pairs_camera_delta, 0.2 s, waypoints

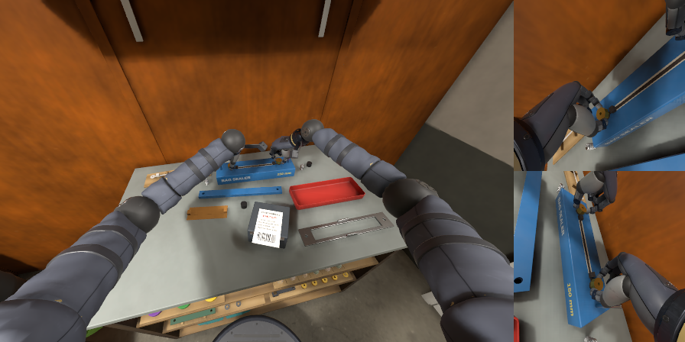R 97 -47 750, 6 59 81, -86 -38 34, 9, tips 16 30 124, 15 66 125, 7 44 68, -10 40 60, -21 39 54. L -108 -27 725, -19 70 69, 14 71 -69, 10, tips 14 -29 124, 15 -64 125, 7 -43 66, -9 -40 59, -21 -39 54. Base. Head 0 43. Camera 547, 0 -73 -68

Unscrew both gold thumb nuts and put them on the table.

R: position x=+0 y=-1 z=+0 rotation rx=+0.0 ry=-11.5 rz=-10.1 grip=-9 thumb thumb_x=+0 thumb_y=+15 thumb_z=-5 index index_x=+2 index_y=-15 index_z=-4 middle middle_x=+0 middle_y=+0 middle_z=-3 ring ring_x=+0 ring_y=+0 ring_z=-1 little little_x=+0 little_y=+0 little_z=-1 | L: position x=+0 y=+0 z=+0 rotation rx=-0.3 ry=-11.3 rz=-9.8 grip=-10 thumb thumb_x=+3 thumb_y=-17 thumb_z=-5 index index_x=+2 index_y=+17 index_z=-6 middle middle_x=+0 middle_y=+0 middle_z=-3 ring ring_x=-1 ring_y=-1 ring_z=-2 little little_x=+0 little_y=-1 little_z=-2 | base forward=+0 left=+0 turn_left=+0.0 | head pan=+0.1 tilt=+0.0
